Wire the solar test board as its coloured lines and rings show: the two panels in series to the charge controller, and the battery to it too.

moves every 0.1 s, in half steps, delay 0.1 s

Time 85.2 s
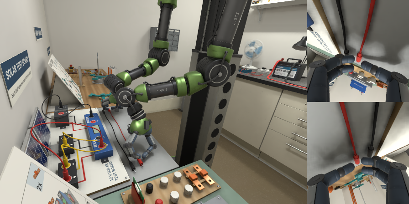C522 R444603465447574542417466456013t500484629i512515630m488514631e512525494 L497602363506574433583534544013t500515630i512485630m488485631e560525402

R501510501 L501510501
hold
Lt500501500
Rt500499501
hold
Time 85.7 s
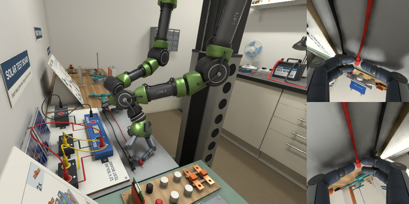C522 R444604465448574542417466456012t500485629i512515630m488514631e511525494 L497604363506574433583534544012t500515629i512485630m488485631e559525402

Rt500503501i500496500m500495500 Lt500496500i500504500m500504500
Rt500504501i500495500 Lm500505500
R501502501t500504501m500495500 L501502501t500496501i500505501m500505500
Rt500499500i500501500m500494499 Lt500500501i500499500m500505500
Ri500501500m500495500 Lt500501500i500499500m500505500
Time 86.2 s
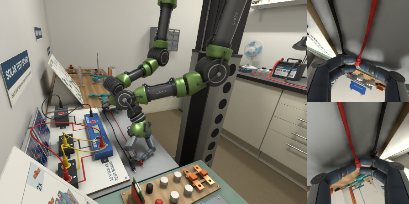C522 R444604465448574542417466456005t500489630i512513631m488509631e511525494 L497604363506574433583534544005t500511630i512487631m488491631e559525402

Rt500504498i500497498m500498498 Lm500505500
Lt500493496i500507497m500504497
Rm500499499 Lt500486491i500512494m500509494
Ri500496499 Lt500482487i500515492m500511492
Rm500498500 Lt500487491m500507495
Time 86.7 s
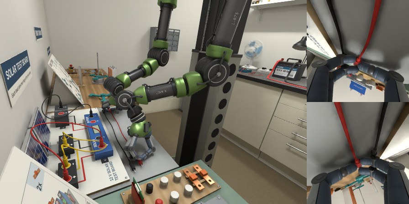C522 R444604465448574542417466456002t500490629i512513630m488507629e511525494 L497604363506574433583534544000t500507627i512487631m488499626e559525402

Rt500503498i500495498m500498499 Lt500490493m500504498
Rt500504498 Lt500493496i500512494m500501500
Rt500505498i500494498m500498499 Lt500497499i500509495m500497501
Ri500493497 Lm500498501
R501498501t500505497m500498499 L501498501t500495498i500510495m500499500
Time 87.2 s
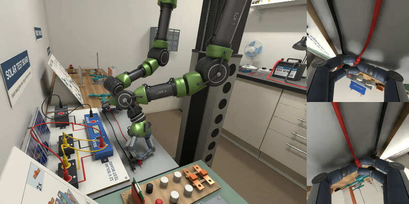C522 R444604465448574542417466456000t500491629i512513631m488505629e511525494 L497604363506574433583534544000t500508628i512487631m488497627e559525402

R501484501494504500500t500506497i500492496m500498499 L500484503503498503500t500494496i500510494m500501499
R500466500484508499500i500491496m500498499 L498466509509496508500t500493496i500512494m500502499
R500442500466518499500t500506496m500498499 L491442522518488522500
R500428500448526498500t500507496i500490495m500498499 L485426535530480535500
R500420497435532497500i500489495m500498499 L477424549537472545500
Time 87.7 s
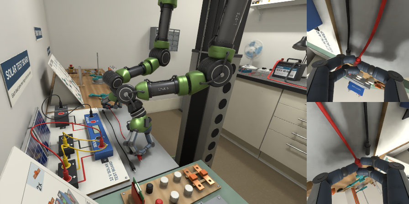C522 R444597464452581533413461470000t500492628i512513631m488503628e516525499 L496596366501580440576538552000t500508628i512488631m488498627e565525403

R497422492430534496500t500507496i500489494m500498499 L472432558541470551500t500491495i500514492m500503498
R494426483430534496500t500508496i500488494m500497499 L465450568542470552500t500489493i500515491m500505497
R490432475430534496500t500508495 L462464574544470553500t500487491i500517489m500506496
R487438467429534498500t500509495i500487493 L458474578545468555500t500485489i500519487m500507495
R485444460429534498500i500486492m500497498 L458480581545468555500t500483487i500521486m500508494
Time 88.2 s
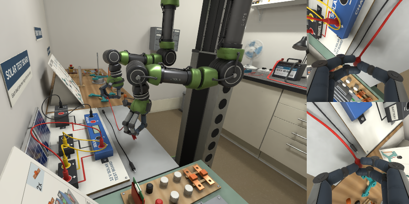C522 R442581460459591499410459514000t500493628i512513631m488502628e525525505 L487586381479591465546541579000t500507627i512487631m488500626e576525405

R482454454429534498500t500509494m500496498 L459484584545468555500m500508494
R478460450429534498500t500510494i500485492 L460486585545468555500t500483487i500522485m500509494
R469468448430534496500i500484491 L459486587546468556500t500484489
R462474449430534496500t500511493m500496497 L456488587546468556500i500523485
R454484455430534496500i500483490m500495497 L454488586546470556500
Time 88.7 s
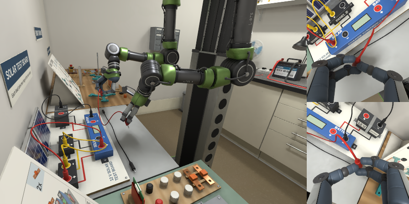C522 R437573448457583464418480553000t500493628i512513631m488501627e528525504 L477582400449585486511522597000t500506627i512487631m488502626e588523407

R447492460429534498500t500512493 L453490581545470555500
R442498460429534498500t500512492i500483489 L447492576544470556500
R437500456432532497500i500482489m500495496 L439496567542470552500
R430500447446526500500 L433498550536472546500i500523484
R425500437465518500500t500513491i500481488m500494496 L431500534527478536500
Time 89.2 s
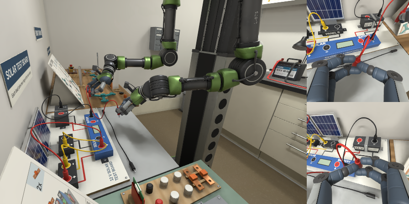C522 R424572438447560440433514573000t500493628i512513631m488500627e524525502 L464580416422562495486490598000t500506627i512487631m488502626e593522404

R438500441 L440502518517486523500
R457500455 L454502509t500485490m500507495
R479500475497500500500t500514490i500480487m500493495 L475500504t500488494i500520486m500504497
R494498489t500513491m500494495 L489498503501500501500t500492497i500518489m500502499
Rt500510495i500483490m500497498 Lt500495499i500515490m500499500
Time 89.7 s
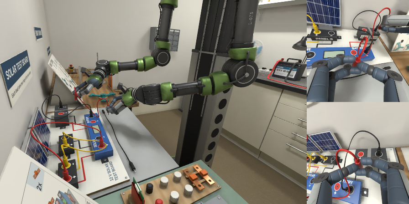C522 R414572429445555437436520574000t500493628i512513631m488500627e515525500 L454580418416554494481481596000t500506628i512487631m488501627e586524403

Rt500507497i500485491m500499499
Lm500501499
hold
hold
hold
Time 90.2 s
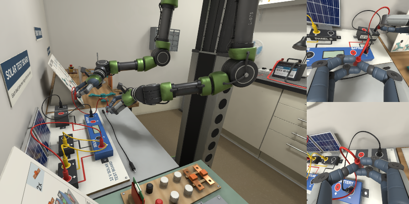C522 R414572429445555437436520574000t500493629i512513631m488501628e515525500 L454580418416554495481480596000t500507629i512487631m488500628e586524403

R495500493 L493498499
R485500484 L480500495499500501500
R469504466500500503500 L458500489t500493496i500516489
R455508454 L443504486497500503500
R448514447500500506500 L433508485496500502500
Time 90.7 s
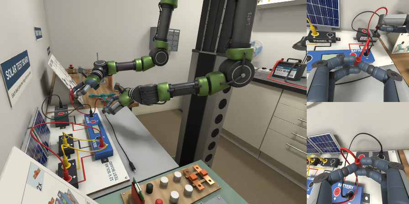C522 R410573424444554437436520574000t500493629i512513631m488501628e509525498 L449580417416554494481481596000t500507629i512487631m488500628e580525403

R448520450 L436514485494500503500
R463526461500500506500i500485490 L450520490494500503500
R476528473499500504500 L469526493496500502500
R491526486 L486524498
R497520494 L496520499
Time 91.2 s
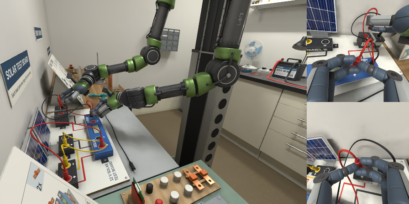C522 R401578416442552437435518574000t500493629i512513631m488501628e498523494 L438585414415552493482484597000t500507629i512487631m488500628e569525403

R500512500i500484490
Rt500507497 L503506500
hold
hold
hold
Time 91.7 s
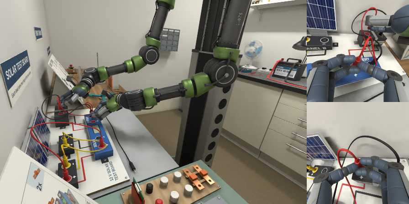C522 R401580416442552437435518574000t500492629i512512632m488501628e497523493 L438586414415552493482484597000t500507629i512487631m488500628e568525403

R503498500503502500500
R501498501504502498500 L501500501500498497500
R501498501510500495500 L501502501501498496500
R501500501512500492500 L500506500500498494500t500493497
R501502501511500494500 L500508500501500496500
R503508500508500494500 L500510500
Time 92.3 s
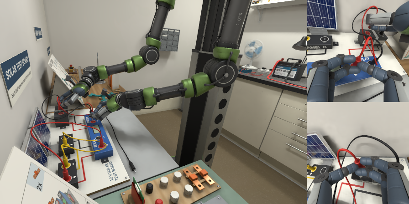C522 R401580416444557440436516575000t500492629i512512631m488501628e497523493 L438587414417554492480484597000t500507629i512487631m488500628e567525403

R503510500 L501510501
R503512500 L503512500
R501514501 L503512500
R501514501 L503516500t500491495i500518487m500504497
R500512500 L503516500t500489494i500520486m500506496
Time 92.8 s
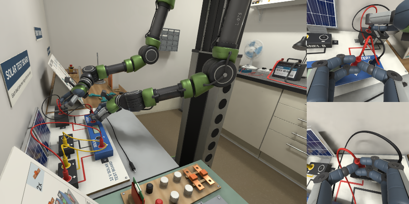C522 R401583416445560442436515576000t500492629i512512631m488501628e496522492 L438589414417555492481484597000t500507629i512487631m488500628e566525403

R500510500i500484489 L503516500t500487492i500521484m500507495
R500508500t500509495i500483487m500496497 L503514500t500485490i500523483m500508494
Rt500512493i500481486m500494496 Lt500483488i500524481m500509493
Rt500514491i500479484m500493495 Lt500482487i500525480m500510492
Rt500516490i500478483m500492494 Lt500482488
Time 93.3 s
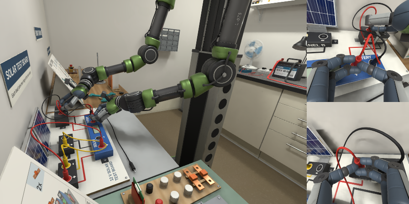C522 R401584416445560442436515576000t500493629i512512631m488500627e495522492 L438590414416554492481484597000t500507628i512487631m488501627e566525403

Rt500518488i500476482m500491493 Lm500509493
Rt500518486i500476480m500490492
Rt500519487i500475480
hold
hold
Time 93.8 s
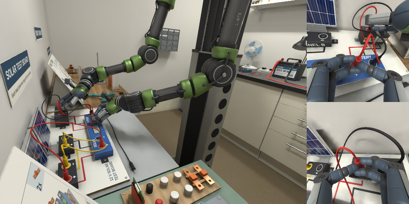C522 R401584416445560442436515576000t500493629i512513631m488498627e495522492 L438590414417555492481484597000t500507628i512487631m488502627e566525403

R503504500 L503510500
R501508499 L501514499t500483489i500526479
R501512499 L501518499
R501518499 L504522498
R503520500 L504524498
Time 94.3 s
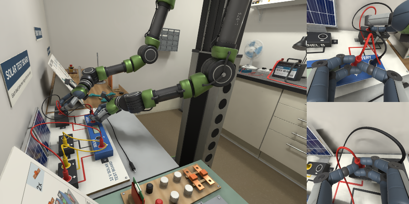C522 R401585416444559442436515576000t500493629i512513631m488498627e495522492 L437590414416554492481484597000t500507628i512487631m488502627e565525403

R501522501 L504526498t500480483i500522487
R500518500
L504524498
hold
hold
